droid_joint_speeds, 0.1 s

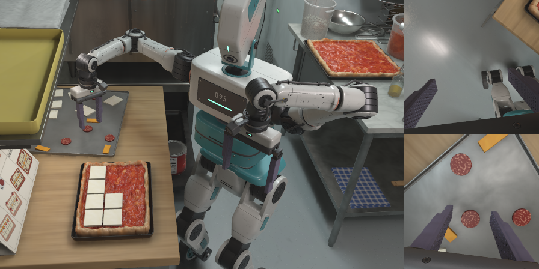R joints 103 101 -99 115 89 -92 -69, 316 -493 53, 4 1 -100, 99 -12 4, 67. L joints -25 135 49 94 132 -99 36, 406 287 303, 0 0 -100, 0 -100 0, 128. Torso joints 325. Base. Camera 1241 739 1114, -65 -48 -59, -63 77 7

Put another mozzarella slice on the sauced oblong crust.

[0.23, 0.41, -0.11, -0.41, -0.11, -0.18, -1.16, 0.47, 0.00, -0.01, -0.01, 0.03, -0.01, 0.02, 0.01, 0.00, 0.009, 0.000, 0.000, 0.00]
